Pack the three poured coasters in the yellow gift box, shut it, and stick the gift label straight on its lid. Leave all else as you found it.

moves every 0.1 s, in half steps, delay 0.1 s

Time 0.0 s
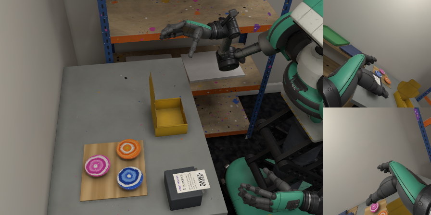C546 R515660482441527424421463549096t515488623i521606624m504606625r487607622l472604602e576727553 L572712386434512574575521563096t515512623i521394624m504394625r487393622l472396602e687745410

hold
B502499499
B509498497
B518496495
B526494492
B532493490
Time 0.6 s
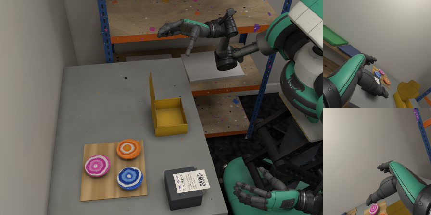C546 R511659484440527425421463549096t515488623i521606624m504606625r487607622l472604602e573727554 L567712387435512575575521562096t515512623i521394624m504394625r487393622l472396602e682745410

B537492488
B540491488
B541490487
B539490488
B536491489
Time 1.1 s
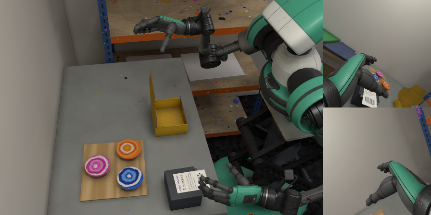C546 R489660491437527427423463553096t515488623i521606624m504606625r487607622l472604602e556727558 L541712391438512578578521559096t515512623i521394624m504394625r487393622l472396602e659745409

B530493491
L504498499 B523495492
B515497495
hold
hold
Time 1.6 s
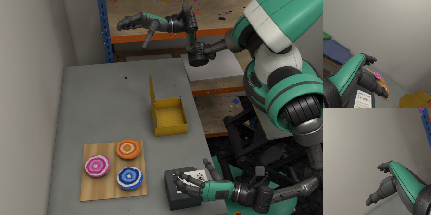C546 R476660496435528429425464555096t515488623i521606624m504606625r487607622l472604602e544727562 L525712395441513579580521557096t515512623i521394624m504394625r487393622l472396602e642745410

hold
hold
hold
hold
hold
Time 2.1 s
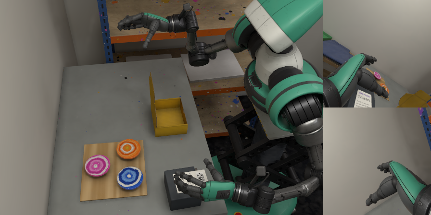C546 R477660496435527429425463555096t515488623i521606624m504606625r487607622l472604602e543727562 L526712395440512579580521557096t515512623i521394624m504394625r487393622l472396602e642745410

hold
hold
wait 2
Lt500501500i500498500
Lt500507497i500492496m500495498r500498499
Lt498514492i500486492m500487492r500491495l499495497
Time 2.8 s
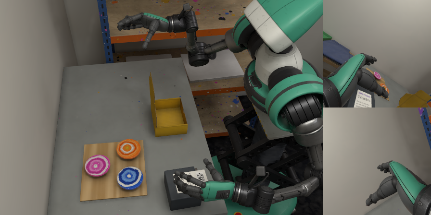C546 R477660496435527429425463555096t515488623i521606624m504606625r487607622l472604602e543727562 L526712395440512579580521557096t515512623i521394624m504394625r487393622l472396602e642745410

Lt500519488i500481487m500484489r500488492l499491494
Lt500516488i500482486m500485489r500481486l498484486
Lt501510491m500491493l498485485
Li500494494m500493494r500490492
Lt500502497
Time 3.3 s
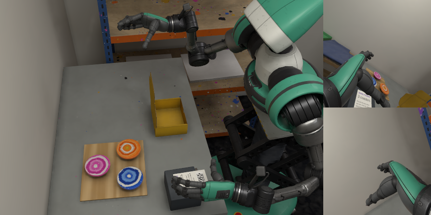C546 R477660496435527429425463555096t515488623i521606624m504606625r487607622l472604602e543727562 L526712395440512579580521557096t515534609i521373610m504374612r487373608l470381591e642745410

hold
R499504502504498501500t500505501i500495501m500494500r500495500l500496502 L495500503496502501500t500493506i500507506m500507506r500507506l502506506
R498510506507494504500t500511501i500489501m500489500r500489500l500492504 L483502507490504499500t500488510i500513510m500512510r500512510l502512511
R498518512513486511500t500511501i500488501m500488500r500488500l500493504 L466506514480508498500i500513510m500512510r500512510
R496526518518480516500t500512500i500488500m500488500r500488500l500495502 L451510522471514499500t500492506i500512508m500511508r500512508
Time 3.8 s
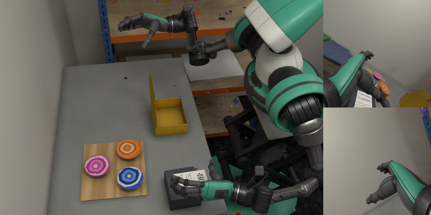C546 R477661496436528429424461552091t515494624i521599626m504600625r488601622l472600605e545727563 L525712396442515580581523555096t515530612i521377613m504377615r487376611l472386595e641745408

R495538523526474519500t500512500i500489500m500488500r500488500l501494503 L437512528461518498500t500495503i500505503m500506503r500506504
R493546529533470523500t500512500i500489500m500488500r500488500l501492503 L422514534453520498500t500496502i500504502m500504502r500504502
R494550532536466526500t500512500i500489500m500488500r500488500l500488502 L414516540448522498500t500496502
R495552530537462529500t500511500i500489500m500488500r500488500l500486501e567424620 L409516542444524499500t500499501i500503501m500502501
R496542526530468524500t500510500i500493500m500493500r500494500l500489500 L424514535453520498500t500493502i500508503m500505501
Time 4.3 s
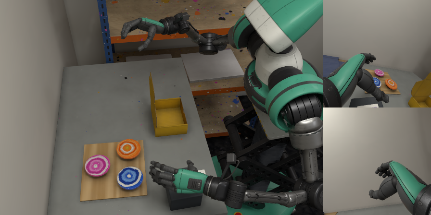C546 R476672502448537423424438521052t515513624i521580626m504580625r488581622l473587609e559725585 L508717404455545578588537529096t515520619i521388621m504388622r487387618l472392600e625741390

R498526520519480514500t500503500i500494500m500495500r500495500l500492500 L452510520469512499500t500502499i500500501m500500501
R499516510512488508500t500502500m500497500r500497500l500496500 L473506512481506500500t501500500m500498500
R500510506510490507500m500499500r500497500l500497500 L480504510485506500500t500501500i500496499
R500512506510490507500t501509498i500494499m500497499 L480504510487506500500
R500512506508490507500t500501500i500499500m500499500 L478504510487506500500l499498498
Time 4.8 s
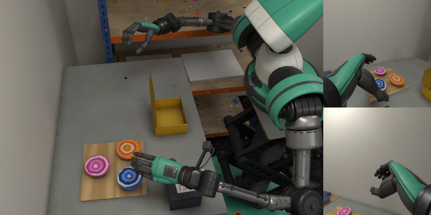C546 R476679507457544421432427495035t515521625i521571626m504571625r488571622l473574609e567707602 L495721409465566567591542507096t515518620i521389622m504388623r487387618l472392600e611734379

R501512503508488507500t499500500i500501500 L477504512487504500500
R502512501510488507500 L477504512485504500500l500499499
R496512511511494506500 L480504510485506500500
R493514517509496505500 L478504510485506500500
R496516511509492505500e499522496 L477504512487506500500l499498499
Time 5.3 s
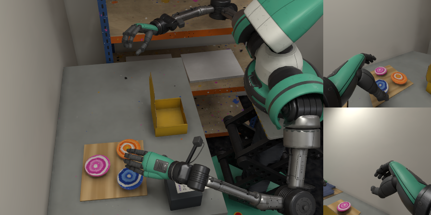C546 R475683508461549422438423483032t515523624i521570625m504570625r488571622l473573609e569692607 L490722412468574560591542497096t515517620i521389622m504388623r487387618l473394601e604731377

R499514508508488507500e498532493 L477504512487506500500
R502510507510488509500e500532494 L478504510485506500500l499497498
R500512506510490509500 L480504510485506500500
R500512506508490507500 L480504510485506500500
R499512508508490507500 L477504512487506500500
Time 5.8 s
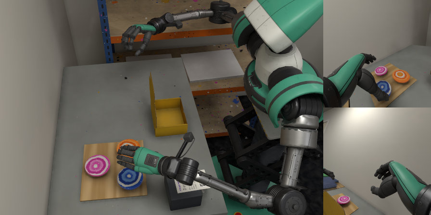C546 R475687511464553423445421472032t515523624i521570625m504570625r488571622l473573609e569699606 L484724414472581552590540486096t515517620i521389622m504388623r487387618l472391599e596729376

R498518512513486511500 L467506517481508500500
R496536520526476519500 L442514532465516499500l500499499
R493548527535468524500 L419518544450522499500
R492554531536464526500 L410522547444524499500l500498499
R495554530538464527500 L412522547444524499500l499498498
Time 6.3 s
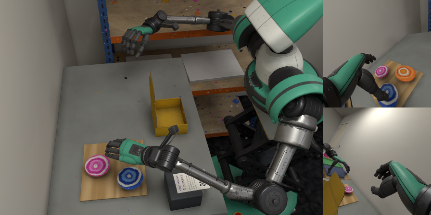C546 R475694515470562428462422449032t515523624i521570625m504570625r488571622l473573609e566709601 L472728420478592532588533465096t515517620i521389622m504388623r487387618l472393600e579724379

R497552529538464527500 L415522549446524500500l499498498
R497552529540462527500 L421520544448522500500l500499500
R497554529540462527500 L431520539454518500500
R497552529538464527500 L444516531464516501500
R498550527536464526500 L461512523475512500500
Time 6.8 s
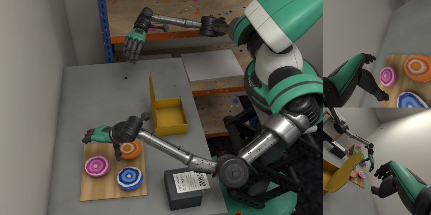C546 R473709524475578442503441419032t515523624i521570625m504570625r488571622l473573609e557711594 L450734430481598490578509438096t515517620i521389622m504388623r487387618l472390598e554712395

R498546525534466525500t501500500 L477508514483506501500
R500540521531472522500 L489504507
R499532516526478519500
R500524513517484512500
R499516508510490507500
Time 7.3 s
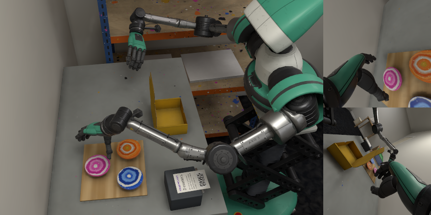C546 R473721530471586458536470412032t515523624i521570625m504570625r488571622l473573609e551709590 L444736433481596478574500433096t515517620i521389622m504388623r487387618l472390599e548708402

R501506503505496504500
hold
hold
hold
hold
L497518495497502501500
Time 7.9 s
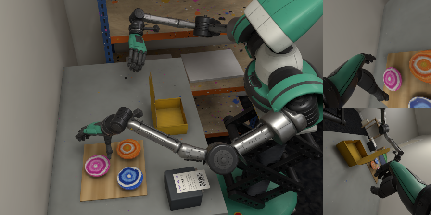C546 R473723532470587461541475412032t515523624i521570625m504570625r488571622l473573609e551708590 L444736433480596478574500433096t515517620i521389622m504388623r487387618l472390599e548708402

L495538488
L493556483497500503500
L491564482497500503500
L493564487497500503500
L496554492t500498502i500506503m500504502r500503502l500502502
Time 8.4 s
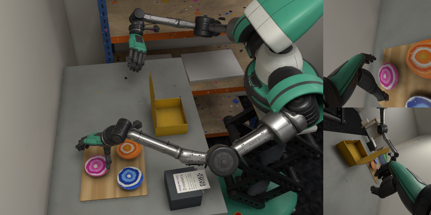C546 R473723531470587461541475412032t515523624i521570625m504570625r488571622l473573609e551708590 L443748429478595476574500432096t515517620i521389622m504388623r487387618l472390599e549712402

L501546498t500492504i500511504m500510503r500508503l500507505
L501536498t500488504i500514503m500513502r500512503l500511506
L501522498t500492502i500505501m500499500r500508501l500506503
Lt500495502i500499500m500498501r500505500l500502501
Lt501490503i500502502m500500501
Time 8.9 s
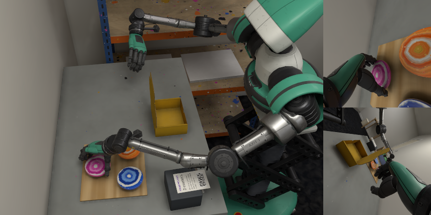C546 R473723532470587461541475412032t515523624i521570625m504570625r488571622l473573609e551708590 L442757429478594476574500432096t515509624i521400625m504395625r488399621l473403606e550715404

Lt501482504i500508503m500505501
Lm500504500
Lt501482503i500510502m500504500r500502500l499500500
L499498502i499512503m500504500
L499480502r500502500
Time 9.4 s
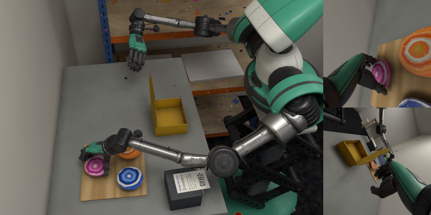C546 R473723531470587461541475412032t515523624i521570625m504570625r488571622l473573609e551708590 L442757428478594476574500432091t514505625i521398625m504399626r488402621l472403606e551715404

L504458501i499513502
L520436502500504500500
L546432506500508500500
L577448510500514500500
L598472514500518500500e557520434
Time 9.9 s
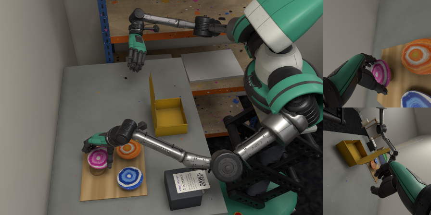C546 R473723532470587461541475412032t515523624i521570625m504570625r488571622l473573609e551708590 L449745430476594476571500429090t515505625i521399625m504400626r488403621l472404607e552714399

L608484515501520498500
L608486515501520498500
L608488515501520498500
L610488516501520498500
L610490516501518498500
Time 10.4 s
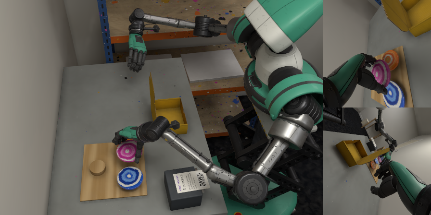C546 R473723531470587461541475412032t515523624i521570625m504570625r488571622l473573609e551708590 L476741433472594481557500418090t515505625i521399625m504400626r488403621l472404606e569719383

L610492516501516498500
L610494518501516498500
L609496520501514498500
L604500531501514498500
L594502547501516498500
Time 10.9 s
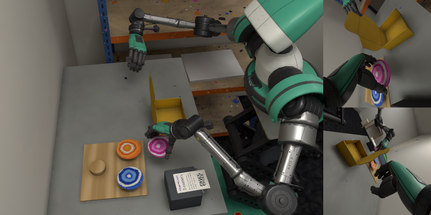C546 R473723531470587461541475412032t515523624i521570625m504570625r488571622l473573609e551708590 L504739438470594485545500411090t515505625i521399625m504400626r488403621l472404606e586717370

L568502570501518498500
L536502591501518498500
L509502606501518498500
L491502608501518498500
L485502606501516498500t500485502i499512503
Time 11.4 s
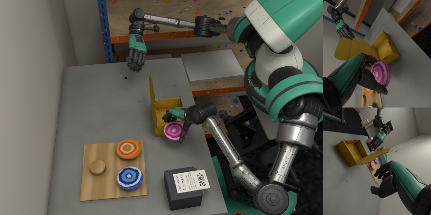C546 R473723531470587461541475412032t515523624i521570625m504570625r488571622l473573609e551708590 L516740460468594490531500405090t515505625i521399625m504400626r488403621l472404606e583722375

L485502606500516500500
L486502603500516500500
L486500596502516501500
L488500576502512501500
L492500552501508503500
